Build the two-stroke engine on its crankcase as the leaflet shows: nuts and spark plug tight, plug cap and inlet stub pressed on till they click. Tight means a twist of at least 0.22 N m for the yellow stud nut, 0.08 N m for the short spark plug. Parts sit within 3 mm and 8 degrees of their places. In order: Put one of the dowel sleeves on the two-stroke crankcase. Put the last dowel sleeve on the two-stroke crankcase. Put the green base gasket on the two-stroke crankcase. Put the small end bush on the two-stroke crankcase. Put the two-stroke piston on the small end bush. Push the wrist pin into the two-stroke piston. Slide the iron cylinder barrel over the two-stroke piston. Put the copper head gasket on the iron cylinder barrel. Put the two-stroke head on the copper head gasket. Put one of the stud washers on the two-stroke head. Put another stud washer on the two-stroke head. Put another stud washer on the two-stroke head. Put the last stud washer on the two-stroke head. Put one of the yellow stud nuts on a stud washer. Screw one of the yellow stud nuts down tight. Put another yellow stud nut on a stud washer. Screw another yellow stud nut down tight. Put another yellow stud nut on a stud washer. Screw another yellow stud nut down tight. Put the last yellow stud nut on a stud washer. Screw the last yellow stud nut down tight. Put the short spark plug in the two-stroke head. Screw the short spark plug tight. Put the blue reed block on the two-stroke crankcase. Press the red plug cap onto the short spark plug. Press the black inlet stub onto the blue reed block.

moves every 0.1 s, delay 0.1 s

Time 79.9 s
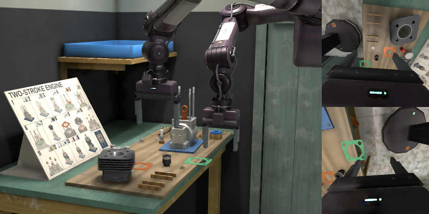C509 R550596630500600500593501464088e568491692 L499570598503599510407499536106e529468534

hold
hold
hold
hold
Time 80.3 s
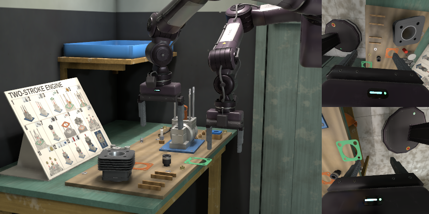C509 R550598630501600500593499463088e571491691 L499571598504599510407501536106e531468534

hold
hold
hold
hold
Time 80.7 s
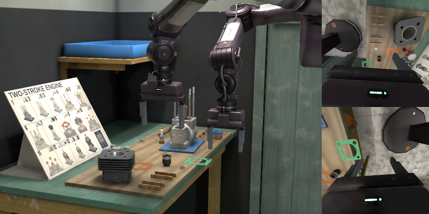C509 R552597629500600500593500464088e571491690 L501570597504599510407500536106e532468532

hold
R498500502495511503500
R496500503491523505500
R494500505489529507500
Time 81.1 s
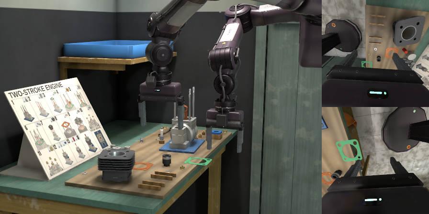C509 R550597629498600497590500457088e572492693 L500571598504599510407500536106e531468533

R492500506489531509500
R491500506490531511500
R490501506492531512503
R490500507493532512500
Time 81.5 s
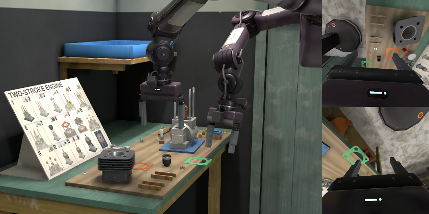C509 R547598632484598486566500425088e581498706 L501571598504599510407500536106e532468533

R491499508494532513500
R491500509496531514500
R491500510498531515500
R491500511500531515500
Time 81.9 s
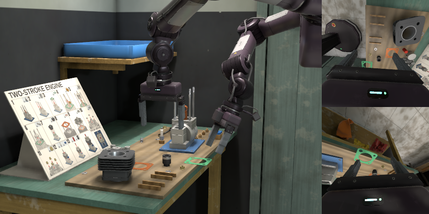C509 R542598635456590493516500401091e587505710 L501571598504599510407500536106e532468533

R492501511502530514500
R493506510502525511500
R495511508502517508500
R497511505502509504500
